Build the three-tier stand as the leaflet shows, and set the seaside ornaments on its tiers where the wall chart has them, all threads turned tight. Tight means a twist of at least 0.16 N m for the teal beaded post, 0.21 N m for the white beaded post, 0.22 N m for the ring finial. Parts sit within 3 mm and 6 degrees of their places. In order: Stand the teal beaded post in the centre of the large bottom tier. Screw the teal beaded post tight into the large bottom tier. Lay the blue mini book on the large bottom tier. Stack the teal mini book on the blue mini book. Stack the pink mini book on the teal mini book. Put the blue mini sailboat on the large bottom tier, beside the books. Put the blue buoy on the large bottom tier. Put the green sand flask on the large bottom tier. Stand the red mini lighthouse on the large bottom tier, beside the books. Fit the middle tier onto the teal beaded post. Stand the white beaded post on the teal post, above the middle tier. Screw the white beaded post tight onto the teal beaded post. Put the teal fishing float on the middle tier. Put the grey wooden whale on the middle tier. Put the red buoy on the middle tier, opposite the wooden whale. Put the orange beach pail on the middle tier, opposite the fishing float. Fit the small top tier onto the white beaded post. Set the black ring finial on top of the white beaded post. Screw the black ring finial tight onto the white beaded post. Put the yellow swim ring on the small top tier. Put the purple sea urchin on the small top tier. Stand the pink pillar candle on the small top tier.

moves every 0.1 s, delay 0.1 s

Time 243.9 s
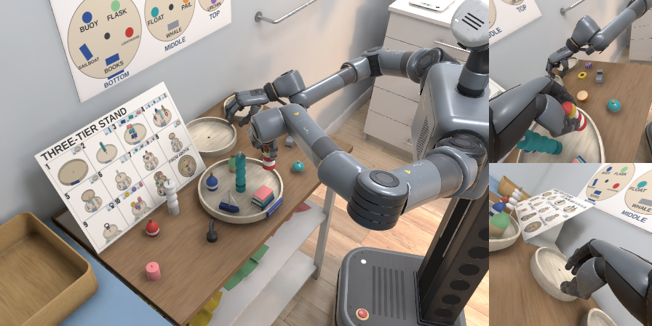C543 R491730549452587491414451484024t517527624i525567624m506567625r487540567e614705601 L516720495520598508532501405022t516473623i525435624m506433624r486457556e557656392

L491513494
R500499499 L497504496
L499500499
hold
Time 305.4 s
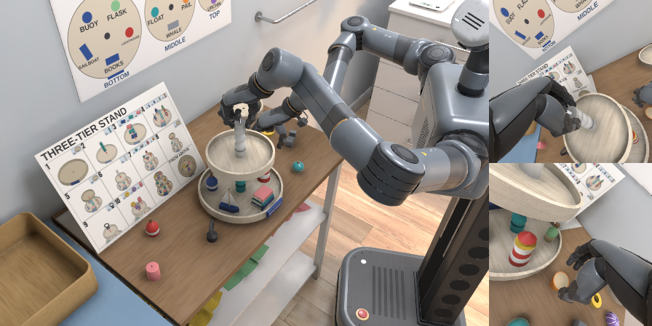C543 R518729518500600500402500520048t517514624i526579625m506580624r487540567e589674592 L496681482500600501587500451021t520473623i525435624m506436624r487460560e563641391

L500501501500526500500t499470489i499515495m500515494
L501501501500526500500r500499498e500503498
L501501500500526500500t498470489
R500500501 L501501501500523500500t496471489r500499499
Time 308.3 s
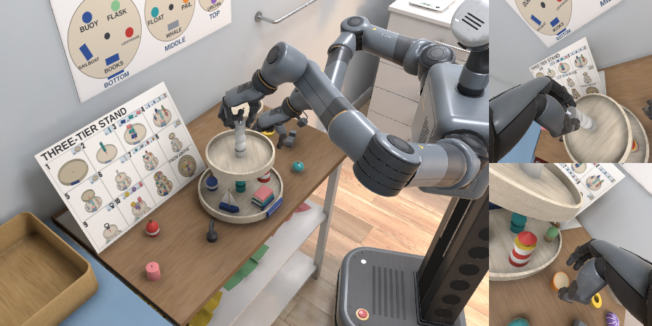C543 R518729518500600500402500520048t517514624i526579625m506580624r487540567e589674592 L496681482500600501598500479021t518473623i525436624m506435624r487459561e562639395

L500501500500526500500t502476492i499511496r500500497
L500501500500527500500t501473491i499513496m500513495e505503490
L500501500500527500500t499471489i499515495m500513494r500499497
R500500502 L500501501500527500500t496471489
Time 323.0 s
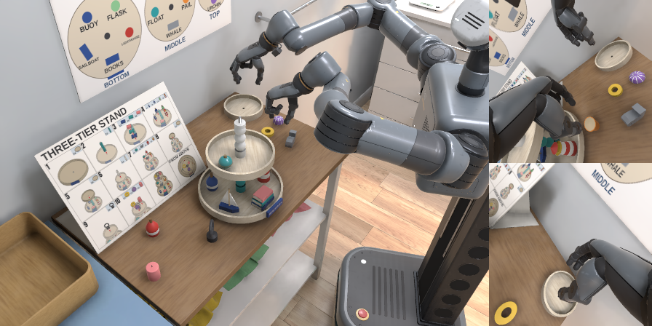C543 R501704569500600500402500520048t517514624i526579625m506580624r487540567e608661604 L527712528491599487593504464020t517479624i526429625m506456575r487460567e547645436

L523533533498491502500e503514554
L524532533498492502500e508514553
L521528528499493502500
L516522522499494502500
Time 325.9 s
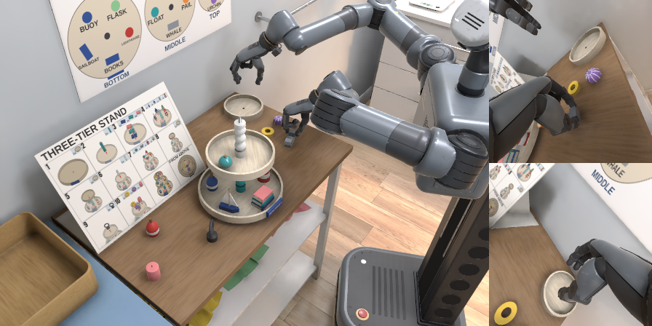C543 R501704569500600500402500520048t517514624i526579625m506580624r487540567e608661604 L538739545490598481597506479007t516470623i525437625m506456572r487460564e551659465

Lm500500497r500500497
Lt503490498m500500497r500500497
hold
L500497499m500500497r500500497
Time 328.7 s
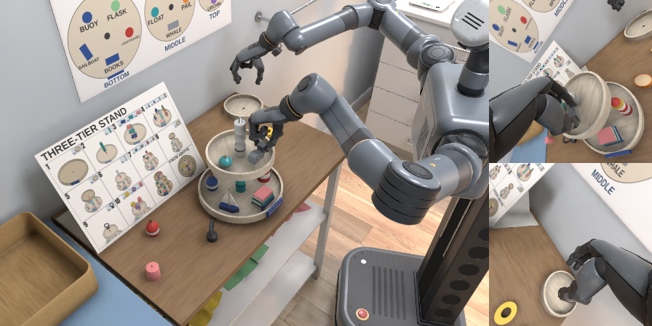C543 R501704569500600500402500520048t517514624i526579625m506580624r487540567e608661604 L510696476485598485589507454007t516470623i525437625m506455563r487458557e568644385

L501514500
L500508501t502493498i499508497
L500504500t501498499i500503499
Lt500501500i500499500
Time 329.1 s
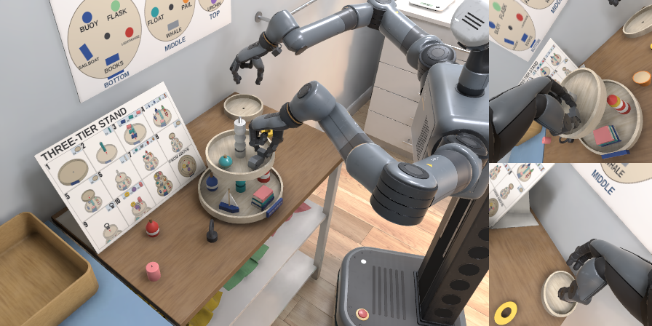C543 R501704569500600500402500520048t517514624i526579625m506580624r487540567e608661604 L510700476484598485588507454008t516471623i525437624m506455563r487458557e567644385

Li500498500
Lt500501500i500498500
Lt500502500i500498500
Li500498500
Lt500502500m500501502r500501502
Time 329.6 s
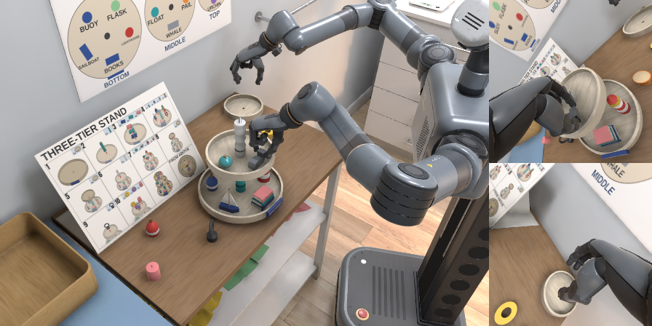C543 R501704569500600500402500520048t517514624i526579625m506580624r487540567e608661604 L510700476484598485588507454012t516473623i525434625m506455563r487458557e567644385

Lt501502500m500500506r500501505
Lm500500506r500502506
Lm500500506r500501506
Lm500500505r500500505
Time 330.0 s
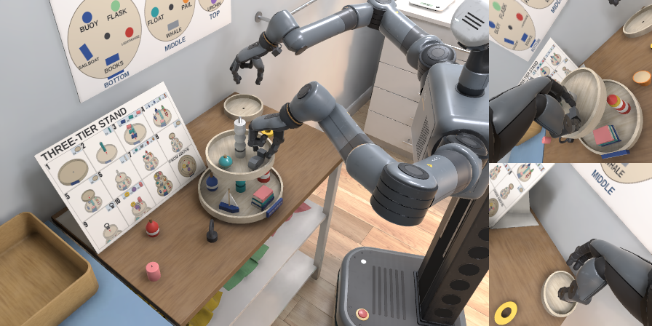C543 R501704569500600500402500520048t517514624i526579625m506580624r487540567e608661604 L510700476484598485588507454014t517475623i525433625m506456571r487460564e567644385

Lm500501505r500500503
L500498500
L500487500
L500474500
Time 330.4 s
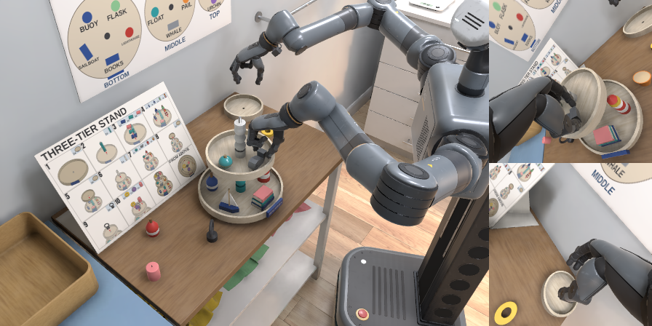C543 R501704569500600500402500520048t517514624i526579625m506580624r487540567e608661604 L510696476484598485588507454013t517475623i525433625m506457575r487460566e568644385

L501465500
L501460500
L501458500
L500460500
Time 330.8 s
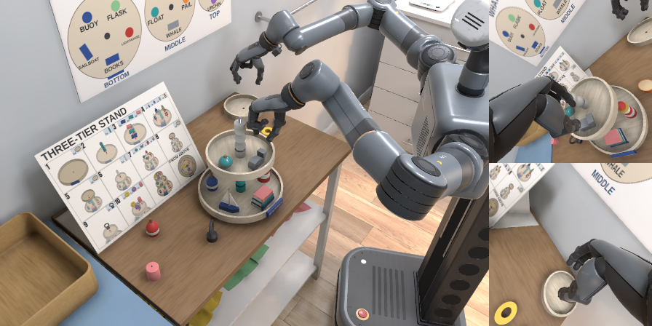C543 R501704569500600500402500520048t517514624i526579625m506580624r487540567e608661604 L510681476484598486588508454013t517475623i525433625m506457575r487460566e570639385

L500467500e504488504
L500475501
L500486500
hold
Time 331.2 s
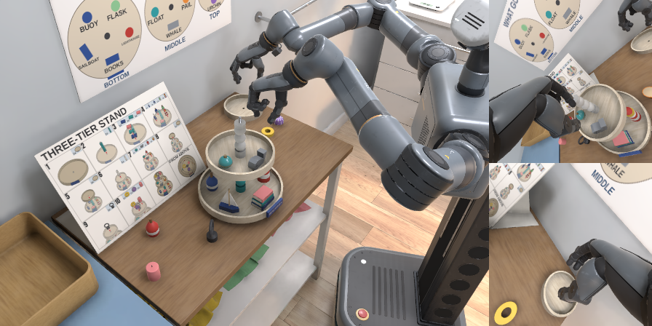C543 R501704569500600500402500520048t517514624i526579625m506580624r487540567e608661604 L510670476484598485588507454013t517475623i525433625m506457575r487460566e571636386

R500500500
L500500500
Li500499500
Lt500504501i501494502m500500504
Lt500515502i502482502m500498520
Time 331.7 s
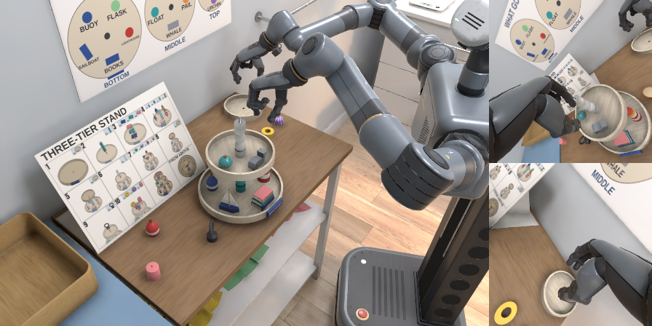C543 R501704569500600500402500520048t517514624i526579625m506580624r487540567e608661604 L510670476484598485588507454015t517476624i525431625m506457576r487460566e571636386

Lt500526501i503473501m500477541
Lt500529499i503469497m500444543
Lt500524496m500447526
Lt500514497i501490497m500461507
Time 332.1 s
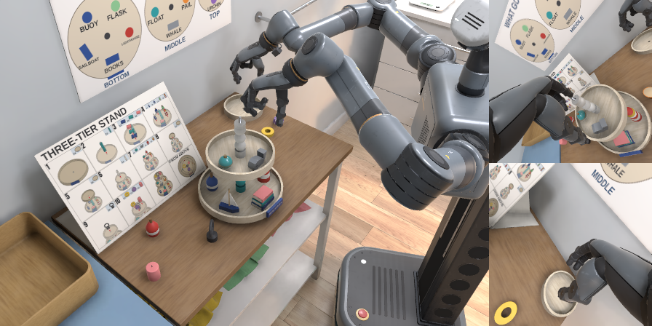C543 R501704569500600500402500520048t517514624i526579625m506580624r487540567e608661604 L510670476484598485588507454087t517507624i529397624m506410625r487460566e571636386

Lm500483500
hold
R501500499 L499500500t500499500i500504501m500501499
R504506488 L491497496501499499500t500493502i499511502m500509500
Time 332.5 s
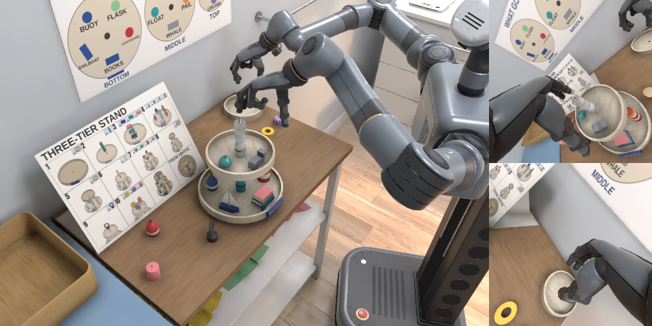C543 R501704569500600500402500520048t517514624i526579625m506580624r487540567e608661604 L510670476484598485588507454096t517513622i529395624m506395625r487460566e571636386

R508513474 L481494492501498498500t500488502i499515501m500511500
R511518463e493503497 L471504487502497498500t500485501i499512500m500512500
R512521458 L464519484502496498500t500487500i499510500m500512500
R513522456 L461527483503496499500t500490500i499511500m500512500
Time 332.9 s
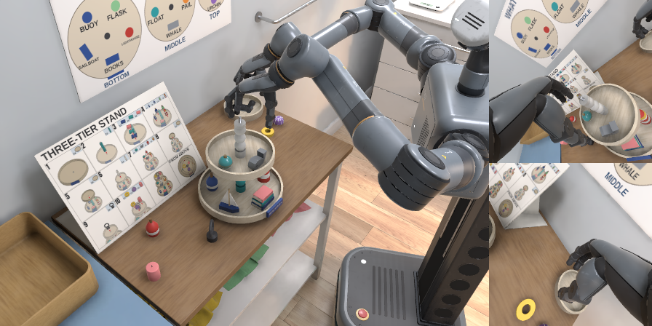C543 R507712552500600500402500520048t517514624i526579625m506580624r487540567e605663603 L496674470489599488591505459066t517495624i527414625m506412625r487460566e569638387

R513522456 L462530484503496499500t500489500i499511500m500512500
R514522457 L463530484502496499500t500497500i500499500m500501500e492509502
R514521457 L463530484502497498500t500493500i500499500m500501500r500500499
R514521456 L463529484503497498500t500499500i500504500m500504500r500500501
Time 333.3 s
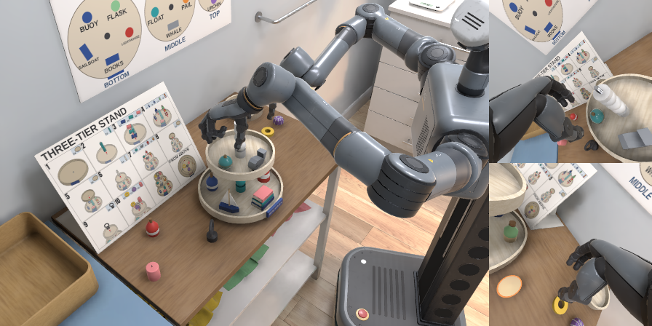C543 R513721533500600500402500520048t517514624i526579625m506580624r487540567e598668600 L480687463492599491593504464053t517487624i527418625m506417625r487460566e565643388

R513522456e478512486 L462530484503496499500t500497500i500504500m500505500r500500501
R511519462 L462530484503496499500t500496500i500504500m500505500
R509515470 L462530484503496499500m500501499r500500499
R506509483 L463529485503496499500t500500499m500501500r500500499
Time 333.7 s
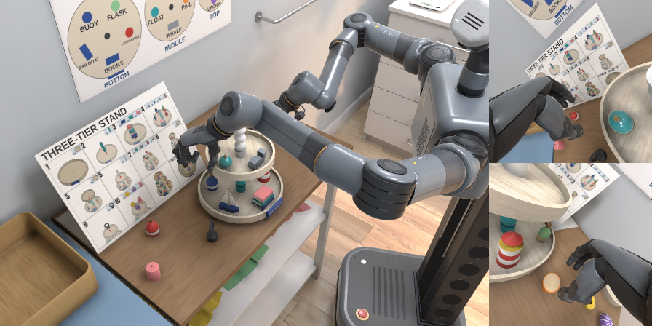C543 R517728519500600500402500520048t517514624i526579625m506580624r487540567e589673593 L465698457495600494595503469045t517484624i526423625m506423625r487460567e559649392

R503503494 L463529485503496499500t500499500i500502500m500501500
L463529485503496499500i500501500r500500501e484514518
L462529484502496499500
L462529484502496499500
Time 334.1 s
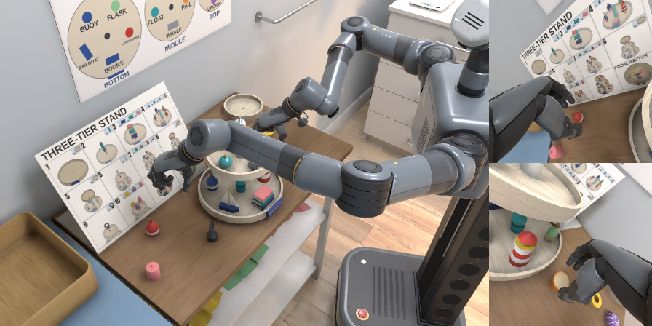C543 R518729518500600500402500520048t517514624i526579625m506580624r487540567e589674592 L449711450498600498597501475043t517483624i526424625m506424625r487460567e552656400

L463530485503496499500
L471527488502497499500
L482524493501498500500
L492515497
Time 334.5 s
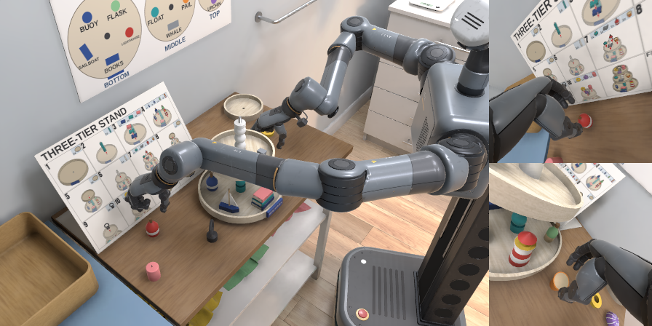C543 R518729518500600500402500520048t517514624i526579625m506580624r487540567e589674592 L437723445501600501598500479043t517483624i526424625m506424625r487460567e546666411

hold
hold
hold
L499510501
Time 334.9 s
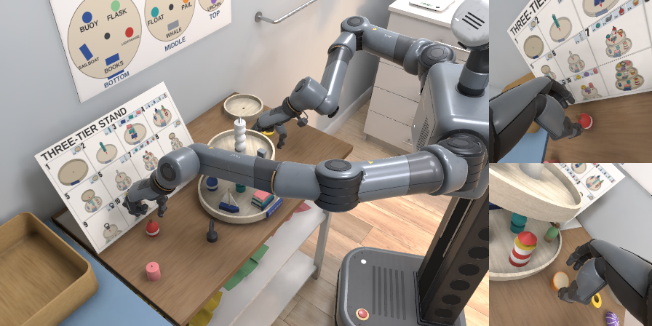C543 R518729518500600500402500520048t517514624i526579625m506580624r487540567e589674592 L436725445499600501598501479043t517483624i526424625m506424625r487460567e546667411

L499521500
L500527500
L500527500
L500525500e499509505
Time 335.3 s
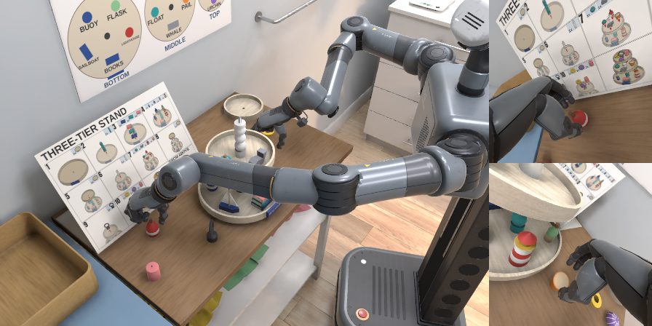C543 R518729518500600500402500520048t517514624i526579625m506580624r487540567e589674592 L436735445500600501598500479043t517483624i526424625m506424625r487460567e545672413

L500520500
L500511501
hold
hold
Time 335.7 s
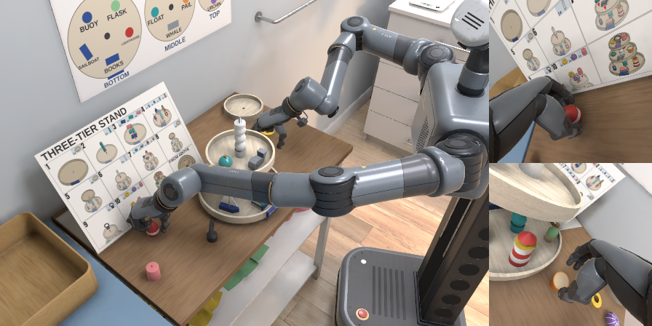C543 R518729518500600500402500520048t517514624i526579625m506580624r487540567e589674592 L436741445500600501598501479043t517483624i526424625m506424625r487460567e545674414

Lt500497500i500504500m500503500
Lt500495500i499506500m500505500
Lt500495500i499506500m500505500
Lt500495500i499507500m500505500
Lt500495500i499507500m500505500
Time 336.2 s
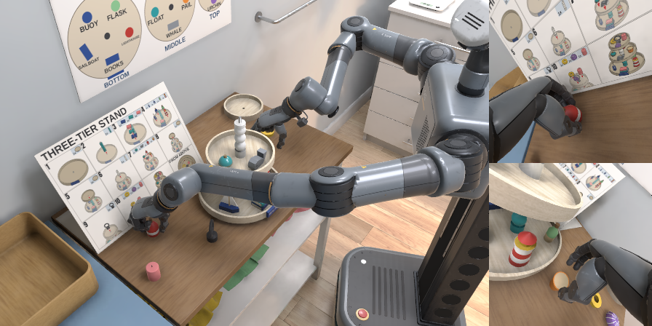C543 R518729518500600500402500520048t517514624i526579625m506580624r487540567e589674592 L436741445500600501598501479033t517478624i526430625m506429625r487460567e545674414

Lt500495500i499507500m500505500
Lt500499500i500503499m500501500
Lt500494498i500504498m500501499r500500499
Lt501490497i500505498m500503498r500500497
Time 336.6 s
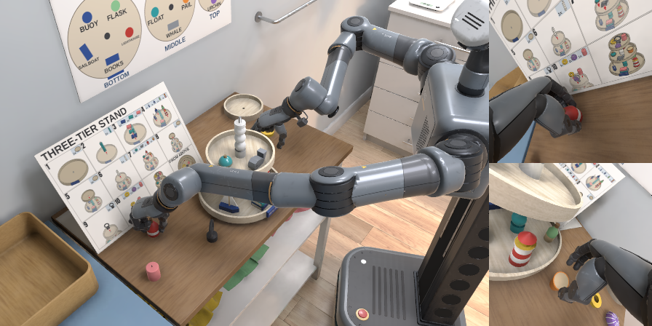C543 R518729518500600500402500520048t517514624i526579625m506580624r487540567e589674592 L436740445500600501598501479028t517478624i525434625m506432625r487460567e545674414

Lt501487497i499506498m500504498
Lr500500497
Lr500500497
Lr500500497
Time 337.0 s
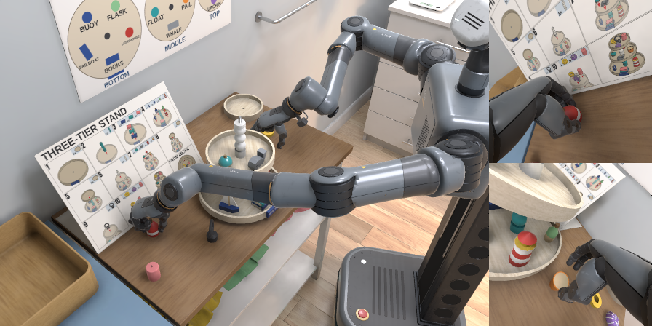C543 R518729518500600500402500520048t517514624i526579625m506580624r487540567e589674592 L436741445500600501598501479027t516476623i525434625m506432624r487460563e545674414

Lt502489498r500500497
hold
L500497500r500500497
L502483502500499500500
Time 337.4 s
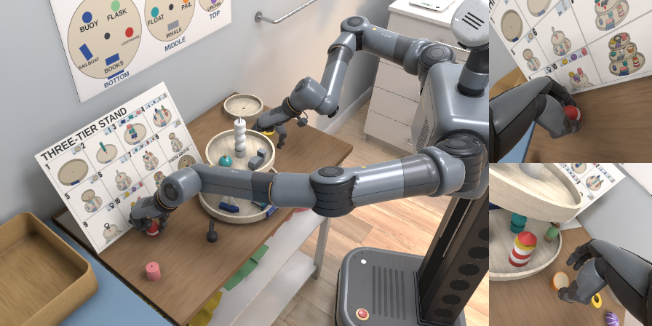C543 R518729518500600500402500520048t517514624i526579625m506580624r487540567e589674592 L436741445500600500598501479027t517476623i525434625m506432624r487460560e545674414

L505468505500497500500
L512459511500492500500r500499499
L519458518500488500500
L522458522500486500500e508469490
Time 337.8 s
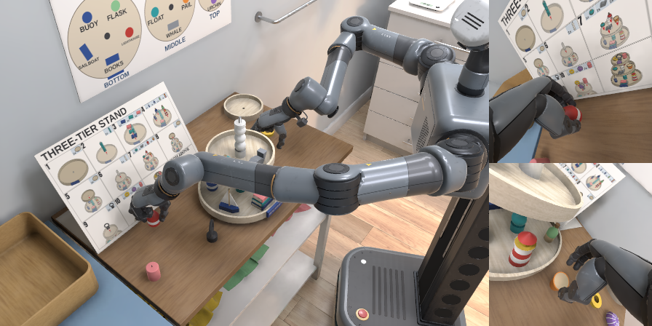C543 R518729518500600500402500520048t517514624i526579625m506580624r487540567e589674592 L440727448500600501599501488027t517476623i525434625m506432624r487459558e547664408

L523460523500485499500r500499499e507472496
L524461524500485499500e505475501
L524461524500485499500e504478504
L524460524500485499500e503479508
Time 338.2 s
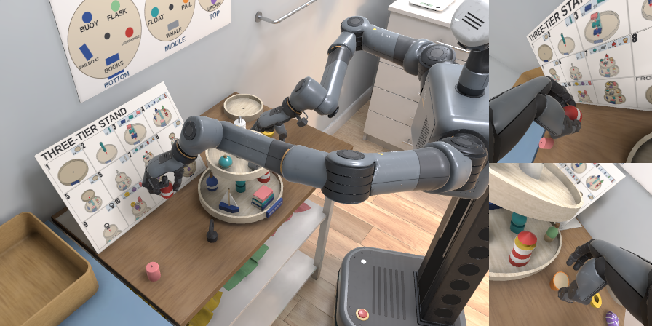C543 R518729518500600500402500520048t517514624i526579625m506580624r487540567e589674592 L450710458500600501599500510027t517476623i525434625m506432624r487458557e550652408

R500500500 L524460524500485499500e503478512
L525463526499484499500
L527468527499483499500
L528481528500483500500
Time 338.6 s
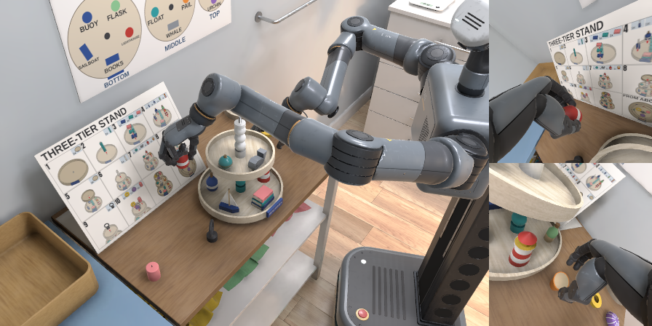C543 R518729518500600500402500520048t517514624i526579625m506580624r487540567e589674592 L462692470500600501593500536027t517476623i525434625m506432624r487458557e550644413

L528493528500483499500
L528500528499482499500
L528502529499482499500e498493528
L528505529500482499500
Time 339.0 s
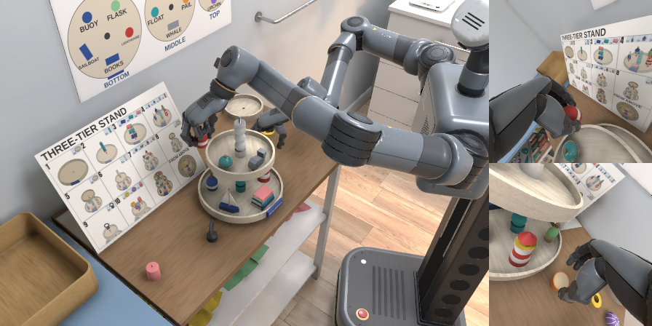C543 R518729518500600500402500520048t517514624i526579625m506580624r487540567e589674592 L474690482500600501580500560027t517476623i525434625m506432624r487458557e550641423

L527509527500483499500
L520515520500488499500
L511518511500493499500
L505513504
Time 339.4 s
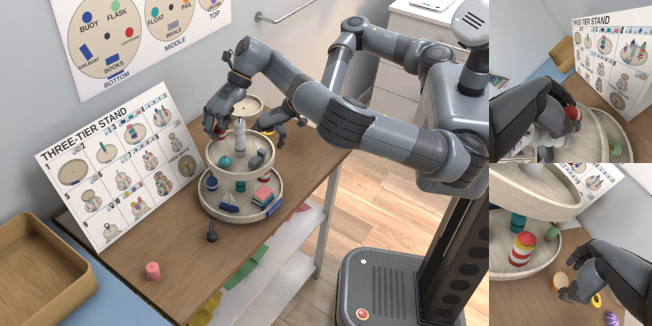C543 R518729518500600500402500520048t517514624i526579625m506580624r487540567e589674592 L482695491500600501568499573027t517476623i525434625m506432624r487458557e548642432

hold
L500500500500500500500
hold
L500501500
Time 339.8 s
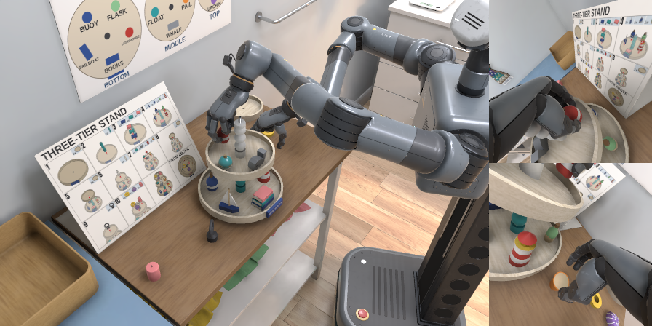C543 R518729518500600500402500520048t517514624i526579625m506580624r487540567e589674592 L483697492501600501567499574027t517476623i525434625m506432624r487458557e548643432

L500507500
L501513500
L501512500
L500508500t501492498i500505499m500503499r500499500
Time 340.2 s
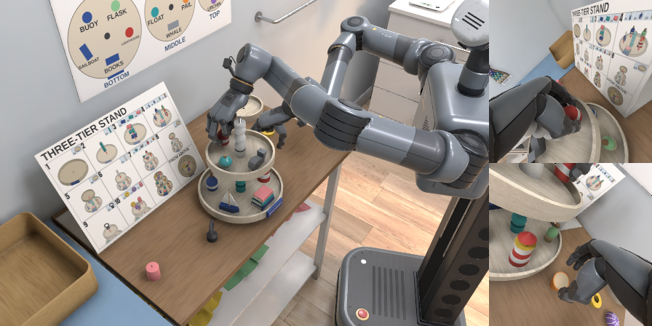C543 R518729518500600500402500520048t517514624i526579625m506580624r487540567e589674592 L483701492501600501567499574027t517476623i525434625m506432624r487458557e547644432

L500504500t500497500i500502500m500501500
Lt500501500i500499500m500499500r500501500
Lt500501500i500499500m500499500r500501500
Lt500502500i500498500m500498500
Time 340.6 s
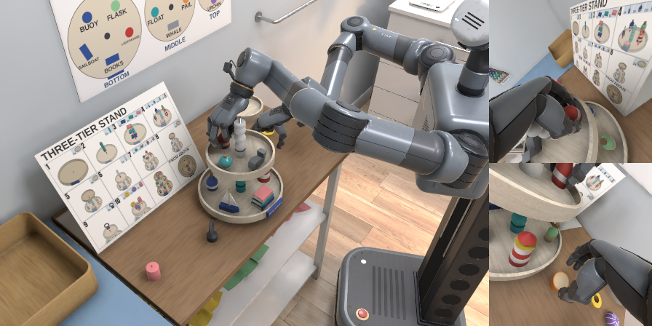C543 R518729518500600500402500520048t517514624i526579625m506580624r487540567e589674592 L483702492501600501567499574029t517478624i525433625m506431624r487458557e547645432

Lt500502500i500498500m500497500
Lt500503500i500496500m500496500
Lt500502500i501495500r500501503
Lr500501505
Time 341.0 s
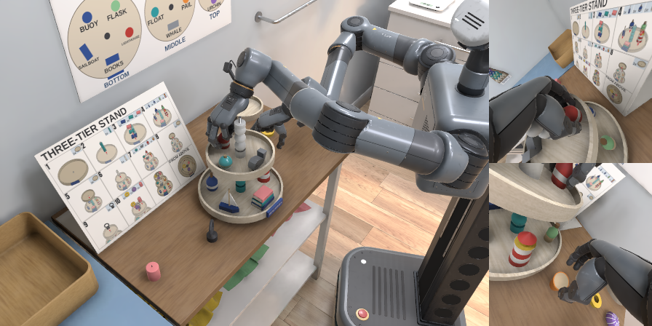C543 R518729518500600500402500520048t517514624i526579625m506580624r487540567e589674592 L483702492501600501567499574036t516481624i526429625m506427624r487459557e547645432

Lr500501505
Lr500501506
Lr500500505
hold
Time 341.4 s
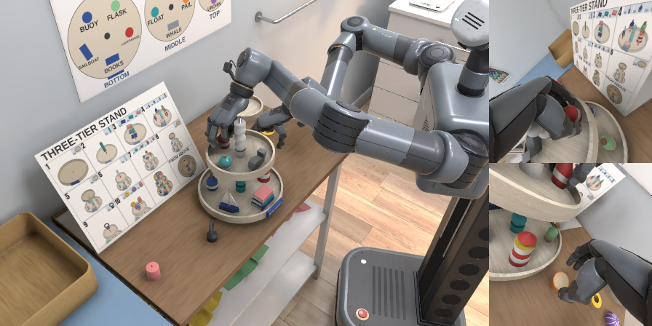C543 R518729518500600500402500520048t517514624i526579625m506580624r487540567e589674592 L483702492501600501567499574038t516481624i526427625m506426624r487460565e547645432

hold
L500486500r500500501e503492502
L500472500e505487502
L501468500e505487502
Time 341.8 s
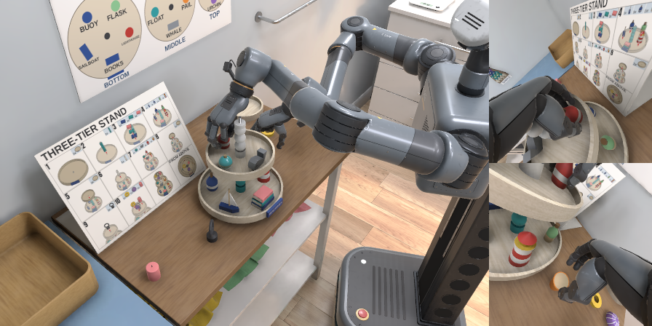C543 R517729518500600500402500520048t517514624i526579625m506580624r487540567e589674592 L483698492501600501567499574038t516481624i526427625m506426624r487460566e548642432

L499473500t500501500i500498500m500498500
L489477503500503500500
L478482504500507500500
L472488489500516500500
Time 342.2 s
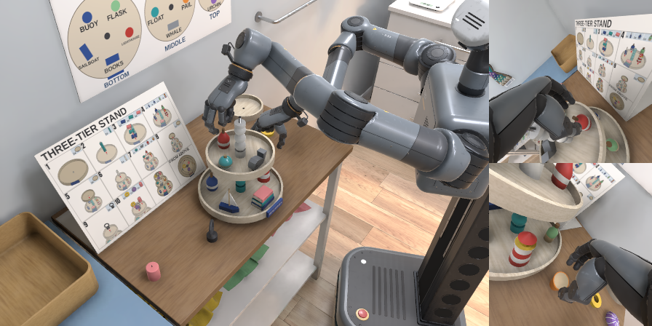C543 R518729518500600500402500520048t517514624i526579625m506580624r487540567e589674592 L480687492501600501569499572040t516482624i526425625m506425624r487460567e549640435

L471495471500525500500
L476506459500530501500e504501449
L482516457501531501500
L487522459501531500500
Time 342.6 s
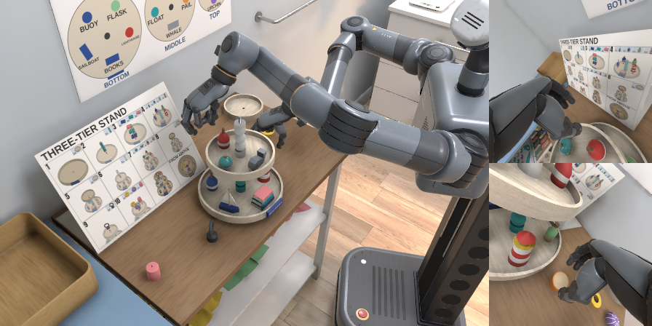C543 R518729518500600500402500520048t517514624i526579625m506580624r487540567e589674592 L469687480501600500591499542041t516482624i526425625m506424624r487460567e551641417

L491525460500530500500
L498529461500529500500
L505534462501528500500
L510537463501527500500
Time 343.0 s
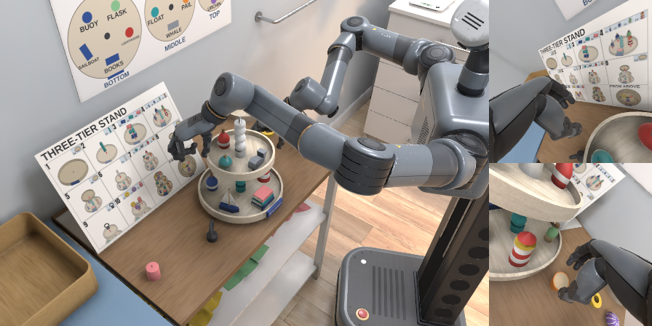C543 R518729518500600500402500520048t517514624i526579625m506580624r487540567e589674592 L466698463501600500600499499041t516482624i526425625m506424624r487460567e557648396

L513538465501526500500e522510465
L517538466501524500500
L519537468500523500500
L518532472500520500500
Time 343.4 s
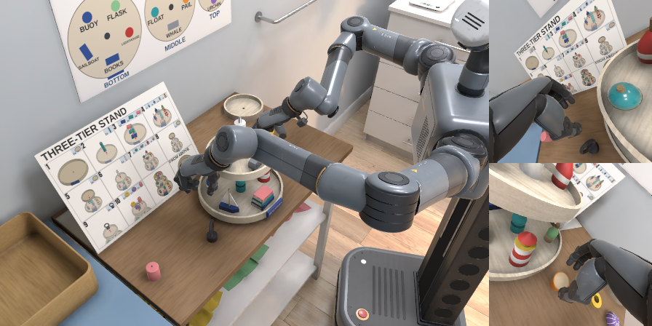C543 R518729518500600500402500520048t517514624i526579625m506580624r487540567e589674592 L473716446500600501590500457041t516482624i526425625m506424624r487460567e566653382

L514524479501515500500
L507513489500508499500
L502504497
L500500500500500500500
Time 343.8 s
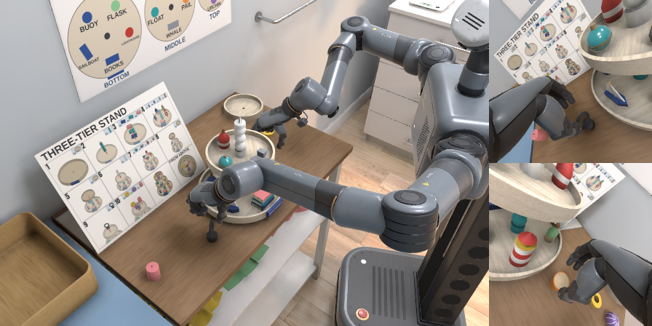C543 R518729518500600500402500520048t517514624i526579625m506580624r487540567e589674592 L477723440500600501584500445041t516482624i526425625m506424624r487460567e570654378

hold
hold
hold
hold
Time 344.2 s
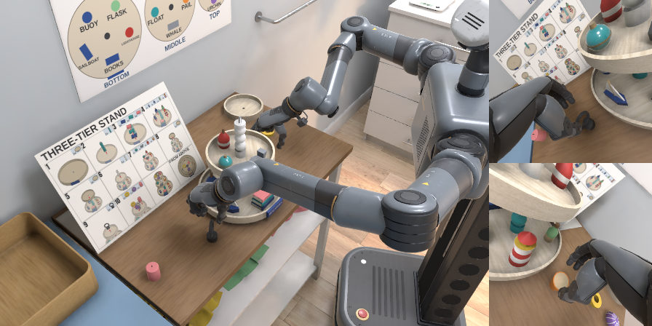C543 R518729518500600500402500520048t517514624i526579625m506580624r487540567e589674592 L477723440500600501584501445041t516482624i526425625m506424624r487460567e570654378

R500510500
R500520500
R500522500
R500519500
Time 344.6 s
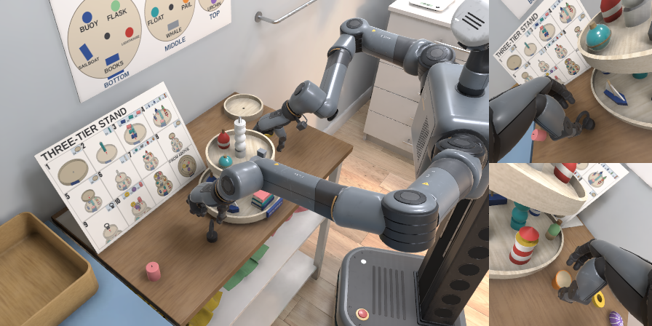C543 R518736518500600500402500520048t517514624i526579625m506580624r487540567e589677592 L477723440500600501584501445041t516482624i526425625m506424624r487460567e570654378

R500511500
R501504500
hold
Rt500504500i500497500m500498500
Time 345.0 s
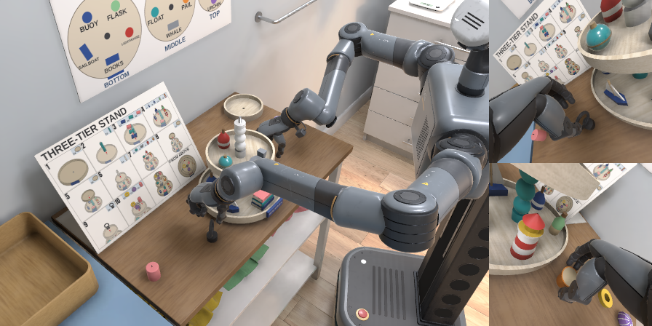C543 R518739518500600500402500520048t517514624i526579625m506580624r487540567e589679592 L477723440500600501584501445041t516482624i526425625m506424624r487460567e570654378

Rt500507500i500495500m500496500
Rm500496500
Rt500505500i500495500m500496500
Rt500504500i500495500m500496500
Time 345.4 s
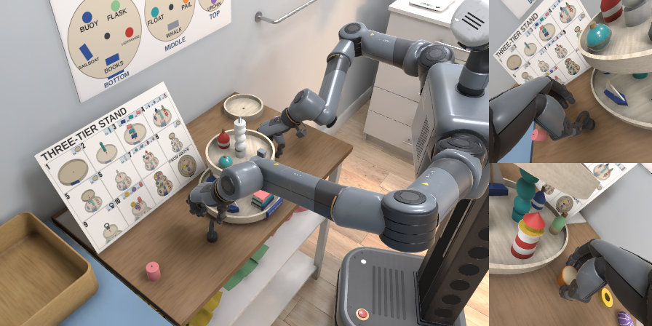C543 R518739518500600500402500520038t517521624i526575625m506576624r487540567e589679592 L477723440500600501584501445041t516482624i526425625m506424624r487460567e570654378

Rm500496500
Rt500499500i500501500m500496500
Rt500502500i500499500m500501500
Rt501507499i500497500m500499500r500500499
Rt501509498i500495499m500498499r500500497
